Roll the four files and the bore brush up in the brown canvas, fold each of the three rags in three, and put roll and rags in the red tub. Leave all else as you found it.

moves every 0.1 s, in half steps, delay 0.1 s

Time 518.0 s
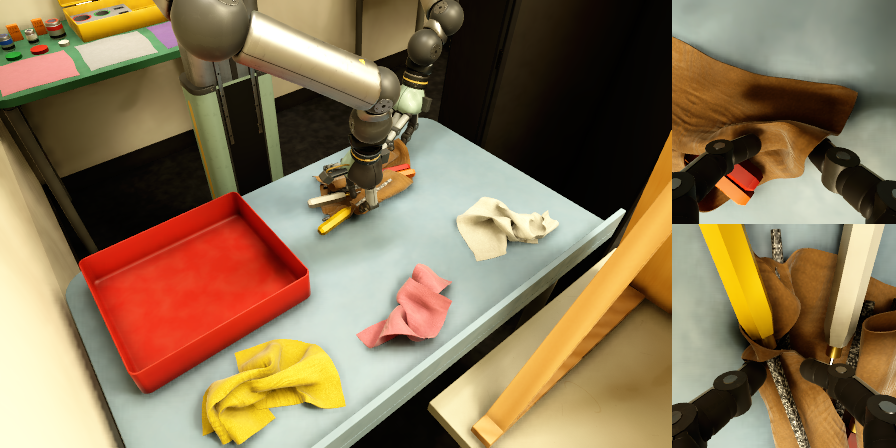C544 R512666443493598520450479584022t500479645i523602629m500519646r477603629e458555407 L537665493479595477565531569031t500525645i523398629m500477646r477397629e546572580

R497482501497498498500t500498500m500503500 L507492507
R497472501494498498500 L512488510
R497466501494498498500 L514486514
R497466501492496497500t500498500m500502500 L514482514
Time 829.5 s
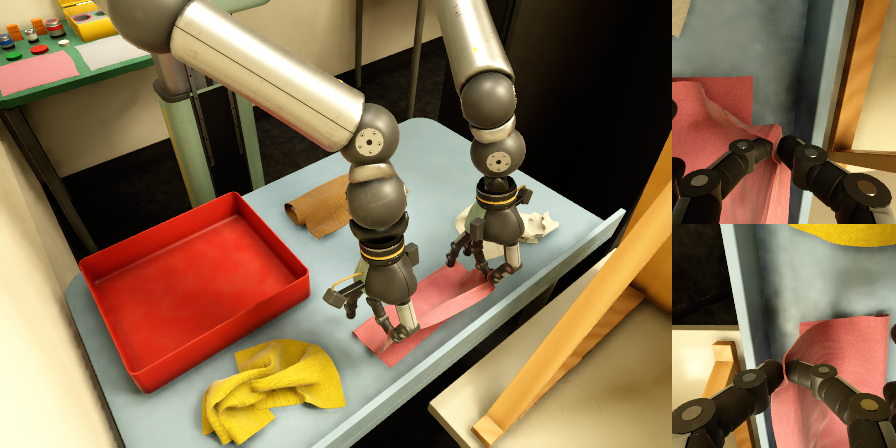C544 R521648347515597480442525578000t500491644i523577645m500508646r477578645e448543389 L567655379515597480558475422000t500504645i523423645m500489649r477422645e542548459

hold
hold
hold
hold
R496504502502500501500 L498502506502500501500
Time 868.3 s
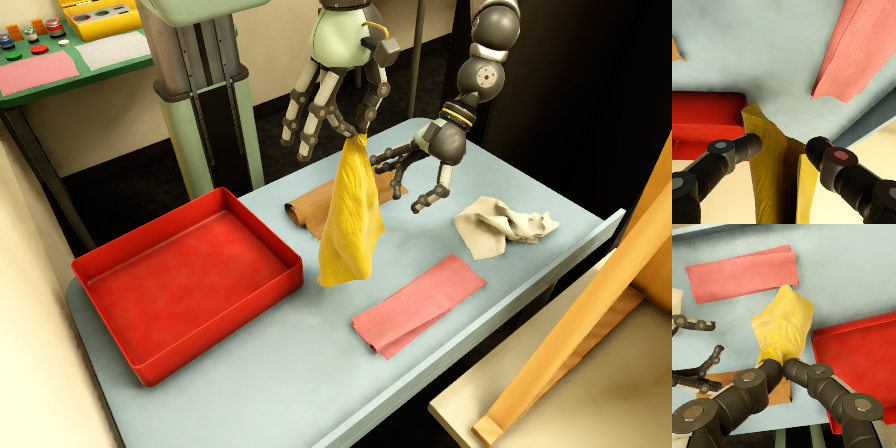C544 R506578381506599492415501448000t500490646i523586641m500507648r477586641e429482398 L531635408450574456563497422029t500524645i523397629m500477647r477397629e571554511

L493496496493494507500t500499500
L489496491488488511500
L487494484486484514500t500498499m500502499
L483496482483482518500t500499500m500501500
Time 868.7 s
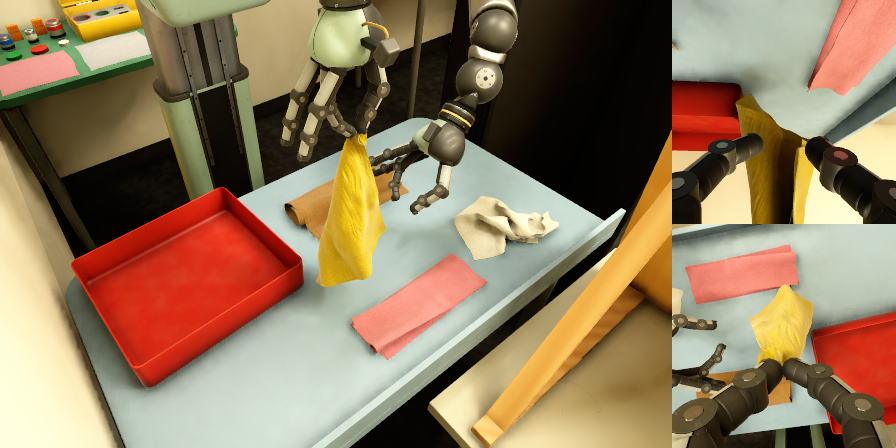C544 R506578381506599492415501448000t500490646i523586641m500507648r477586641e429482398 L530634406448570450566496425028t500524645i523397629m500478647r477397629e571556514

L483494479482480519500t500498500m500502500
L481494478482480519500t500497499i500501501m500505499r500501501
L481494475485482519500t500499500i500501500m500501500r500500501
L482496476488486514500t500497499m500504499
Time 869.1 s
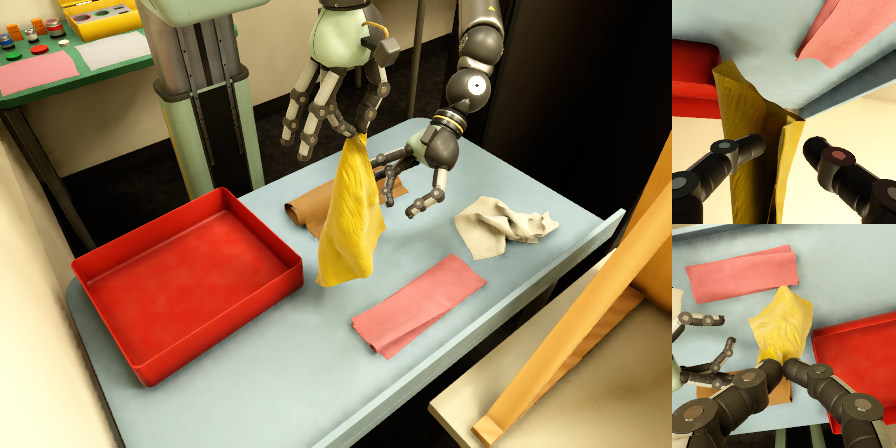C544 R506578382506599492415501448000t500490646i523586641m500507648r477586641e429482398 L528633402448557437576497435025t500522645i523397629m500480647r477397629e570563519

L483498479492490509500t500499500i500499499m500499500
L481500478i500498498
L479506477r500499499
L479512477i500496496
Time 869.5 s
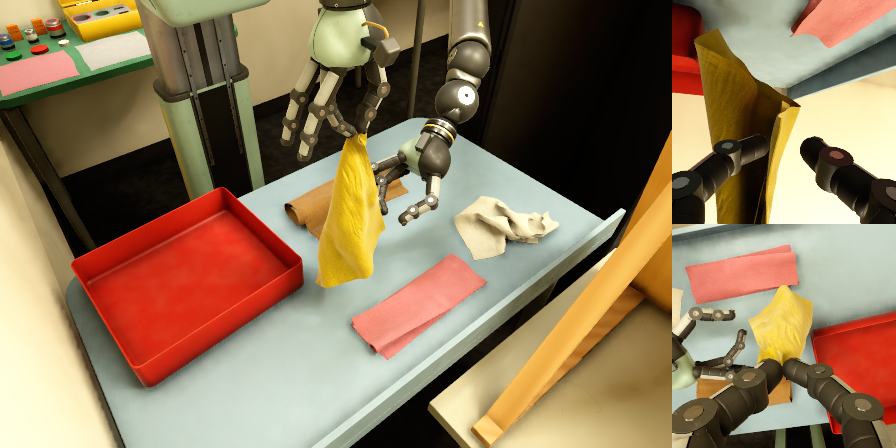C544 R506578381506599492415501448000t500490646i523586641m500507648r477586641e429482398 L524633396449547428582500442021t500520645i523400632m500482646r477399630e568569519

L483516479500500500500i500496496
L485512483r500498498
L488508489
L492504494
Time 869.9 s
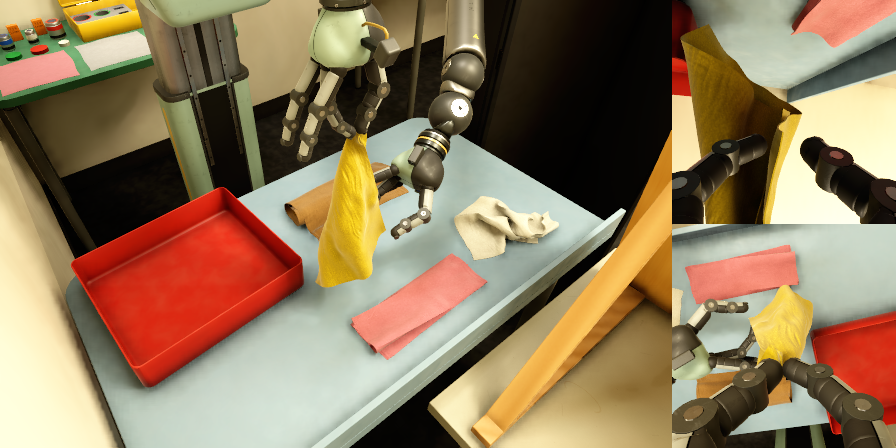C544 R506578381506599492415501448000t500490646i523586641m500507648r477586641e429482398 L520636391449547428581500442022t500520645i523401632m500481646r477399631e566571514

hold
hold
Lt500499500i500497497m500501500r500498498
Lt500496500m500504500
hold
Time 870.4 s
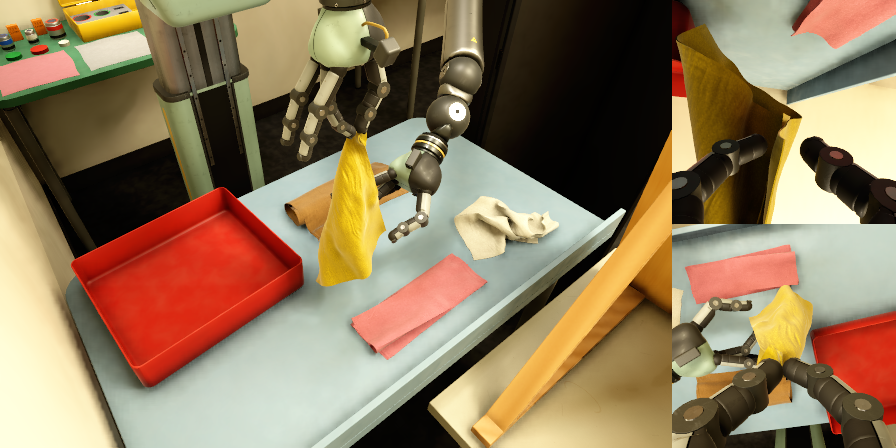C544 R506578381506599492415501448000t500490646i523586641m500507648r477586641e429482398 L520637390449547428582500442021t500520645i523401633m500481646r477399631e566572513

Lt500496500m500504500r500498498
Lt500496500i500496496m500504500
Lt500496500m500504500
Lt500496500m500504500
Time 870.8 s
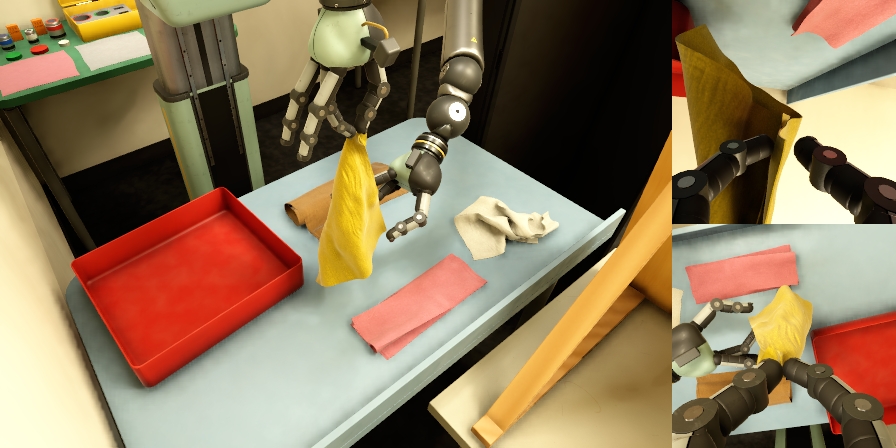C544 R506578381506599492415501448000t500490646i523586641m500507648r477586641e429482398 L520637390449547428582500442013t500516645i523402633m500485646r477400631e566572513

Lt500496500m500504500
Lt500496500m500504500
Lt500496500m500504500
Lt500496500m500504500
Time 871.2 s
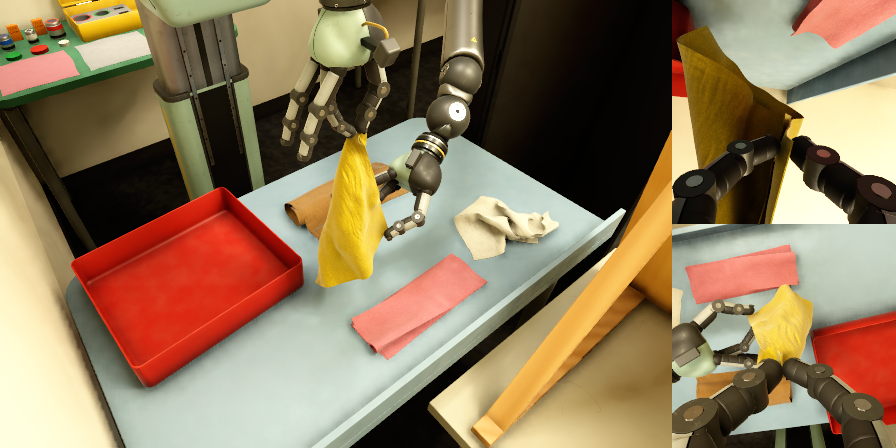C544 R506578381506599492415501448000t500490646i523586641m500507648r477586641e429482398 L520637390449547428582500442004t500512645i523402633m500490646r477400631e566572513

Lt500496500m500504500
Lt500496500m500505500
Lt500495500m500506500
Lt500494499m500507499
Lt500496499m500505499
Lt500494497i500496497m500510495r500498498
Lt500490496i500499499m500516493r500501501
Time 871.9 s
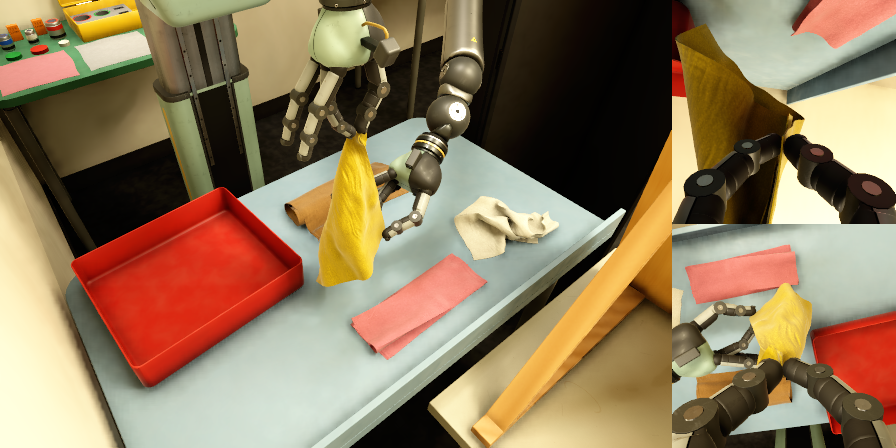C544 R506578381506599492415501448000t500490646i523586641m500507648r477586641e429482398 L520637390449547428582500442000t500509646i523402633m500493649r477400631e566572513

Lt500487494i500503502m500519490r500504504
Li500506505r500507505
Li500506505r500507505
Li500507505r500507505
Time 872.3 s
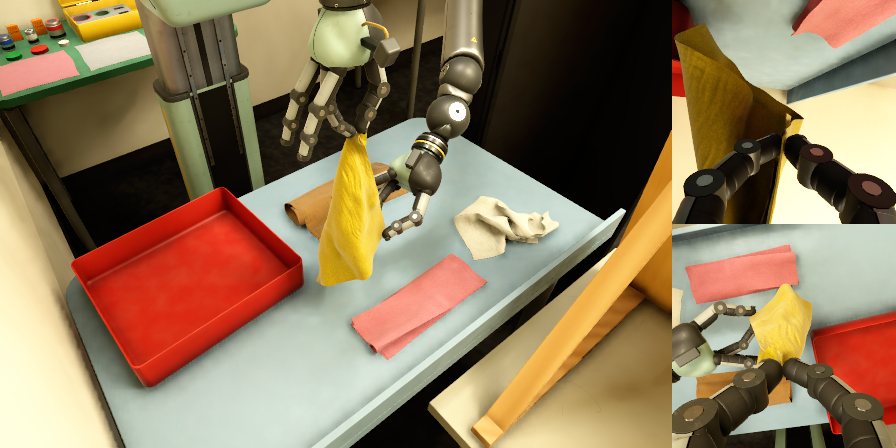C544 R506578381506599492415501448000t500490646i523586641m500507648r477586641e429482398 L520637390449547428582500442000t500509646i523403634m500493648r477404635e566572513

Lr500507504
Lr500507504
Li500505503r500506503
L499498502i500505503r500507503
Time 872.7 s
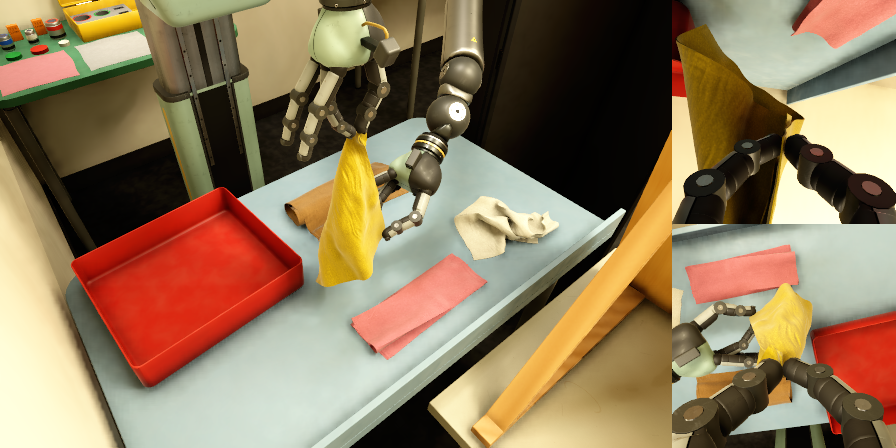C544 R506578381506599492415501448000t500490646i523586641m500507648r477586641e429482398 L520637390449547428582500442000t500509646i523410639m500493648r477413641e566572513

R497500501 L502494504501500498500i500505503r500506503e503488495
R497500501500498500500 L506490509504502493500i500504502r500506503
R496500502500496500500 L513482516509504489500
R495502504500496500500 L519478522512506486500i500503501
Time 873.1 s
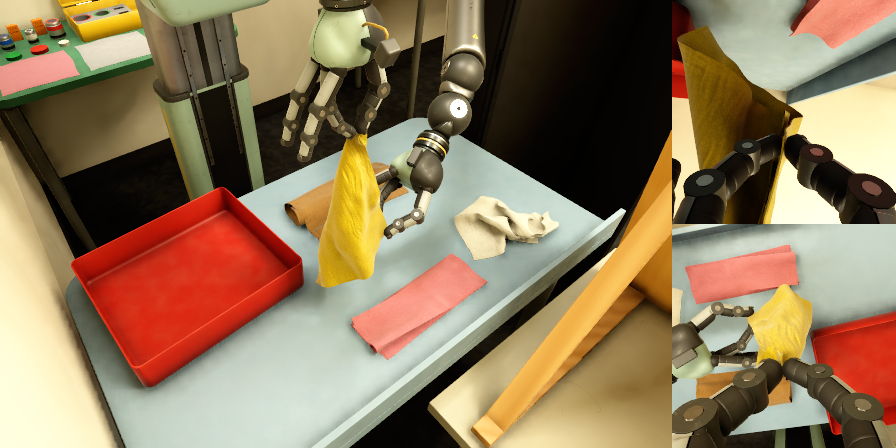C544 R506578381506599492415501447000t500490646i523586641m500507648r477586641e429481398 L521636391449549429581499442000t500509646i523416642m500493648r477420644e567570513

R495502504500496500500 L525472524514506483500i500503501
R496502502502494501500 L529468529518506481500i500503501
R496504502501494503500 L531464530519508479500i500504501
R495504504499494502500 L529466529519508479500
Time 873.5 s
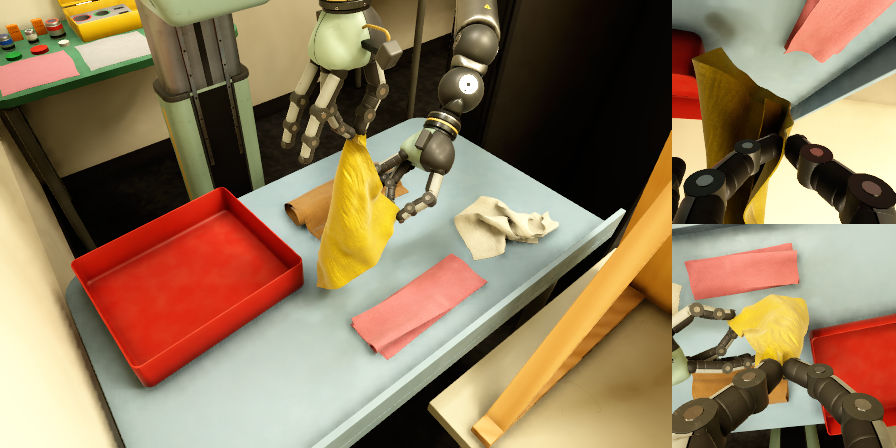C544 R506579382506600492417501444000t500490646i523586641m500507648r477586641e429482398 L527631397453562437578496438000t500509646i523420644m500493648r477422645e570561514

R493504503500494500500 L526466529519508479500
R493504503502494501500 L525468528518506481500
R492506504502496501500 L521468526517506482500
R494506506502496501500 L518470524517506482500
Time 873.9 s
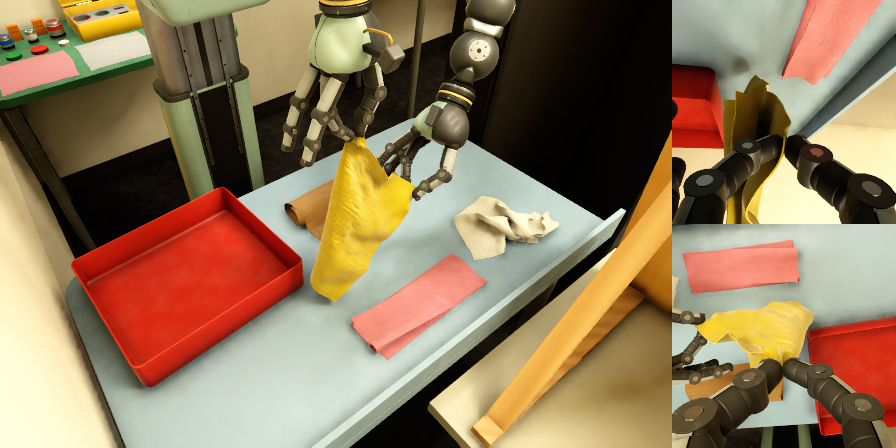C544 R505580382505600493419500441000t500490646i523586641m500507648r477586641e429482398 L533625402460575447574493434000t500508646i523423645m500493648r477422645e572550513

R494506506502496501500 L518470524517506482500
R494506506500496500500 L518472524515504484500
R493508507500496500500e502516489 L516470523514504483500
R492508509502496501500e504520486 L515470524514506483500
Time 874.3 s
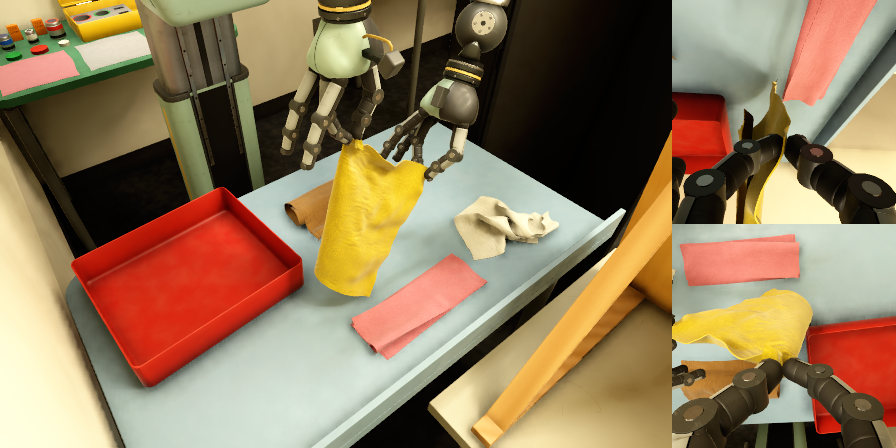C544 R505582383504600494422500438000t500490646i523586641m500507648r477586641e429482398 L538618409469586459570491430000t500508646i523423645m500493648r477422645e573543511

R492510509502496501500e507516490 L513470523515506484500
R493512507502494501500 L512472522515504484500
R494512508502494501500 L508472520515504484500
R493512510502496501500 L507472519515504484500e489458466
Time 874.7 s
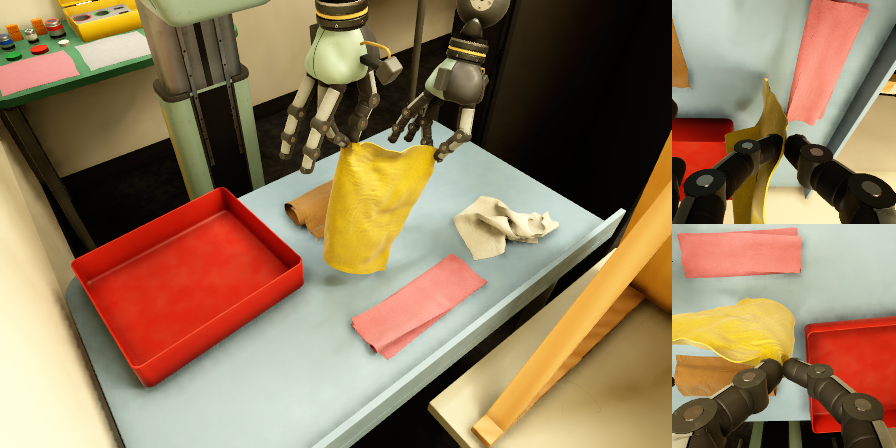C544 R504585385504600495424500435000t500490646i523586641m500507648r477586641e429485395 L542612414479593469567490426000t500508646i523423645m500493648r477422645e573535508

R492518512502494501500 L505472518517504482500e484448458
R490524512502494501500 L502470518519504482500e483444457
R490528512500494500500 L501470517522504481500e477440451
R492532512500492500500 L501472517523504479500e470438447
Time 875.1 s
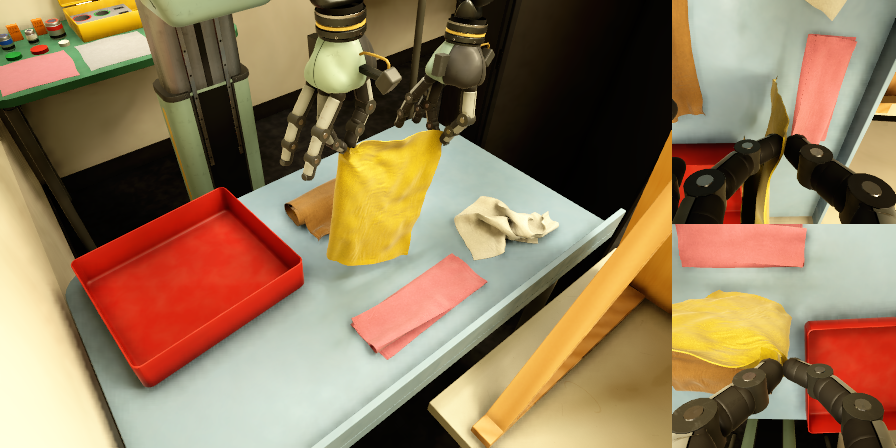C544 R503589387503600496427500432000t500490646i523586641m500507648r477586641e430487394 L545607418491598482563492423000t500508646i523423645m500493648r477422645e570525501

R492532512502492501500 L499472516520504480500e467438449
R492530512502494501500 L497474515518502483500e467446456
R493522510500496500500 L497480512515502488500e472458467
R496514507 L498486511510500492500e478470476
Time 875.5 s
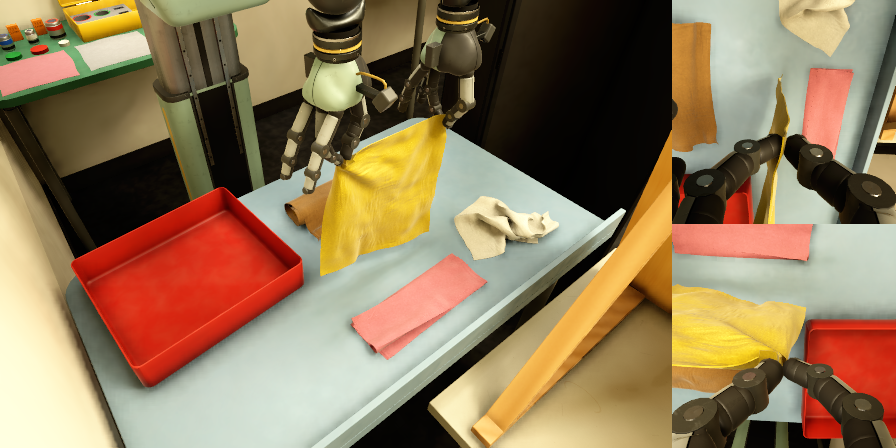C544 R502596390502600497430500428000t500490646i523586641m500507648r477586641e431490393 L545601422504600497560495420000t500508646i523423645m500493648r477422645e564512492

R497506505500498500500 L498492506505500496500
hold
hold
hold
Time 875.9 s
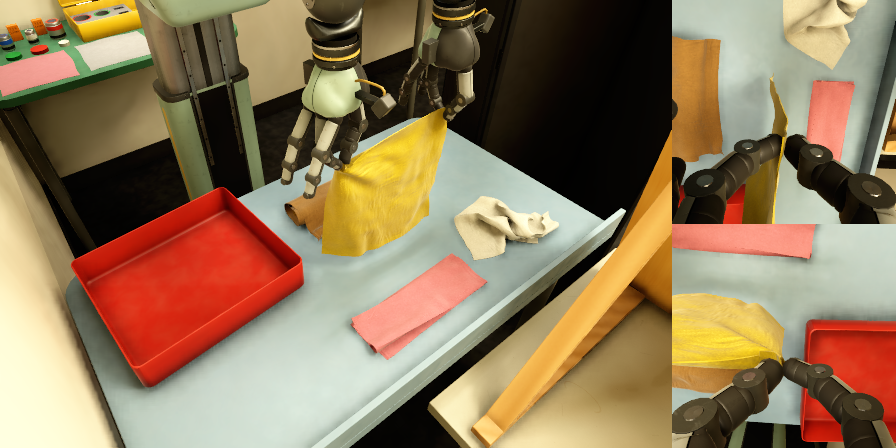C544 R501598390502600497432499427000t500490646i523586641m500507648r477586641e432490393 L545599423508600502560497420000t500508646i523423645m500493648r477422645e561508489

hold
hold
L497500501
L497500501
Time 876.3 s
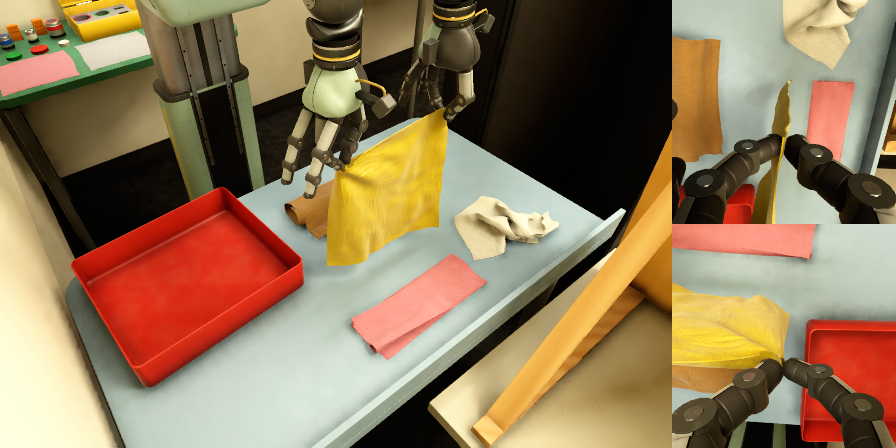C544 R501598390502600497432499427000t500490646i523586641m500507648r477586641e432491393 L545599423507600502560497420000t500508646i523423645m500493648r477422645e561508489

hold
hold
hold
hold
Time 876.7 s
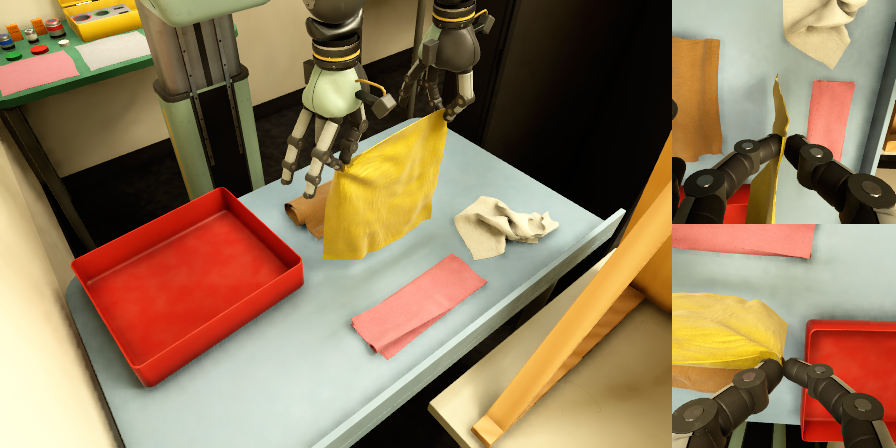C544 R501598390502600497432499427000t500490646i523586641m500507648r477586641e432491393 L545600423507600502560497420000t500508646i523423645m500493648r477422645e561508489

hold
hold
hold
hold
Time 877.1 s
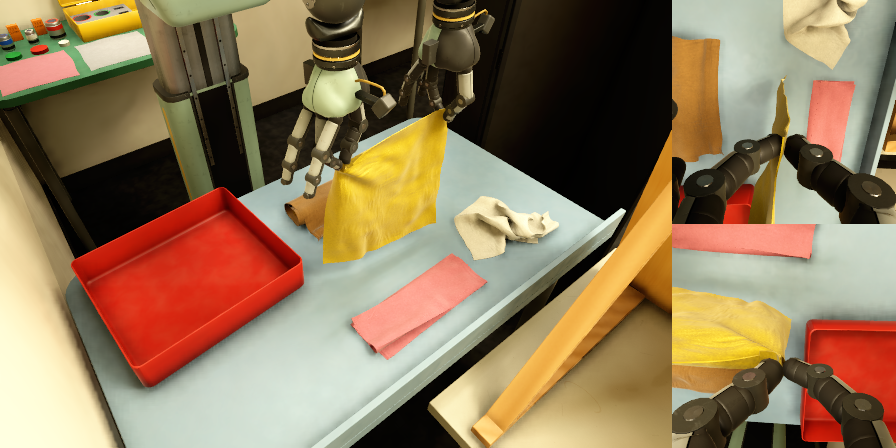C544 R501598390502600497432499427000t500490646i523586641m500507648r477586641e432490393 L545600423507600502560497420000t500508646i523423645m500493648r477422645e561508489

hold
hold
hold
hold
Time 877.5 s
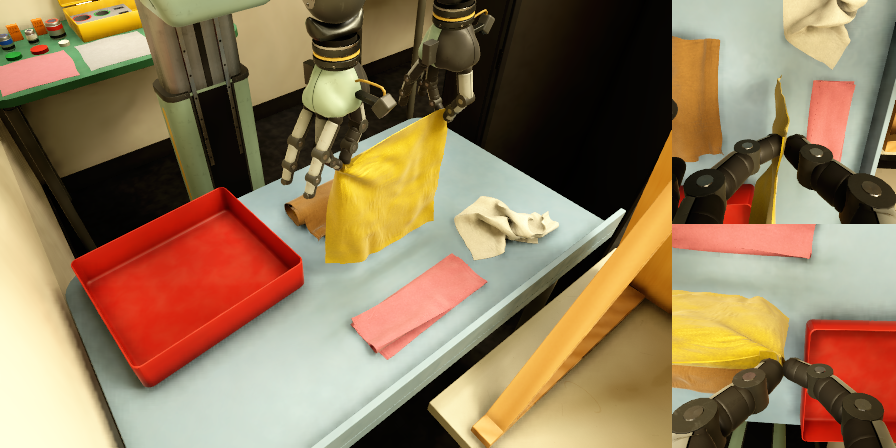C544 R501598390502600497432499427000t500490646i523586641m500507648r477586641e432490393 L545600423507600502560497420000t500508646i523423645m500493648r477422645e561508489

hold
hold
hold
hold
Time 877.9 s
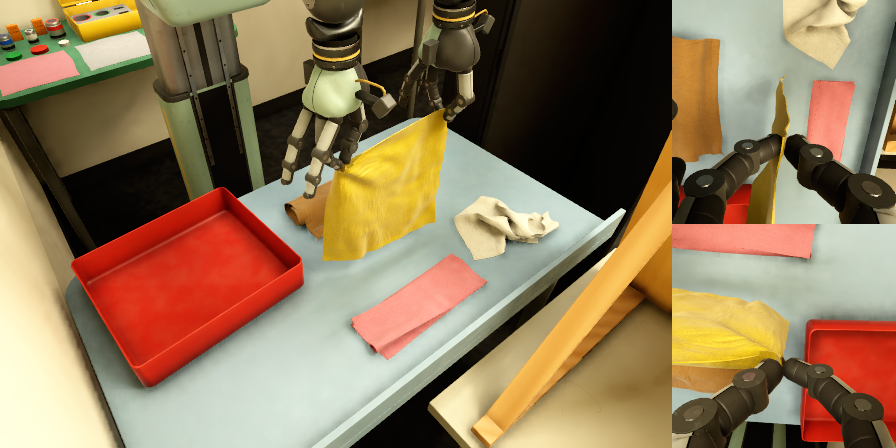C544 R501598390502600497432499427000t500490646i523586641m500507648r477586641e432490393 L545600423507600502560497420000t500508646i523423645m500493648r477422645e561508489

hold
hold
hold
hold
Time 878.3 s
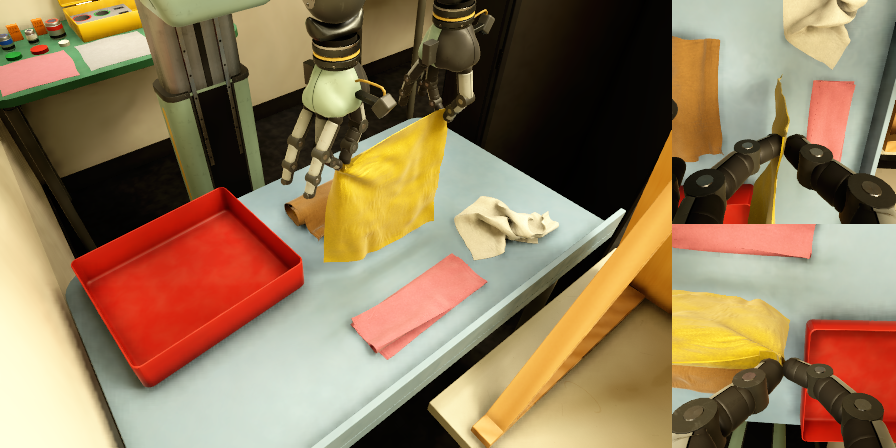C544 R501598390502600497432499427000t500490646i523586641m500507648r477586641e432490393 L545600423507600502560497420000t500508646i523423645m500493648r477422645e561508489

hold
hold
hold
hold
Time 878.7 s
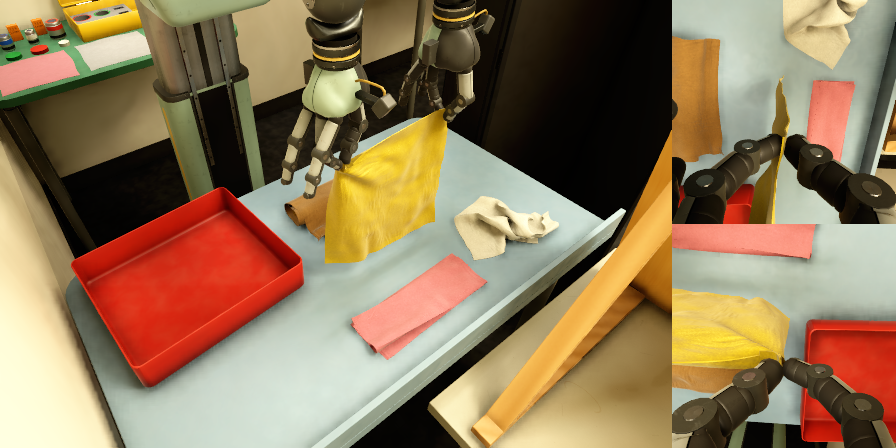C544 R501598390502600497432499427000t500490646i523586641m500507648r477586641e432490393 L545600423507600502560497420000t500508646i523423645m500493648r477422645e561508489

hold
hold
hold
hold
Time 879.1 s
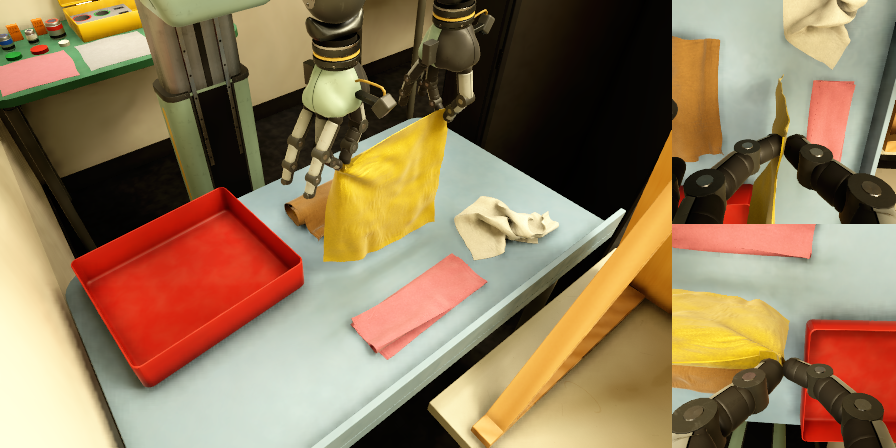C544 R501598390502600497432499427000t500490646i523586641m500507648r477586641e432490393 L545600423507600502560497420000t500508646i523423645m500493648r477422645e561508489

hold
R497500501500498500500 L496498502
R497500501500494500500 Le493490496
R496500502500488500500
R496498502500482500500 L496500502e493488496
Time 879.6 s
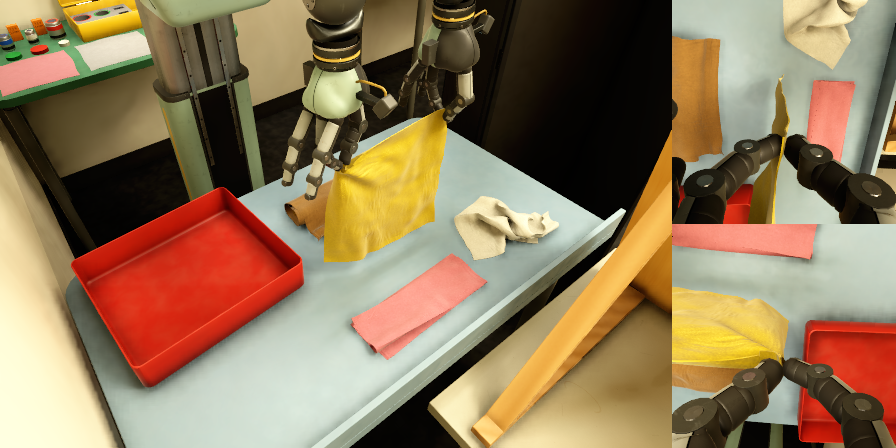C544 R501599390502600498434499425000t500490646i523586641m500507648r477586641e432491393 L545600423508600501560497420000t500508646i523423645m500493648r477422645e561507489

R496500502499476502500 Le493488496
R496500502497472501500e504506498 L496500502
R496500502498470499500 Le493490496
R496502502500466500500e502508494 L496502502
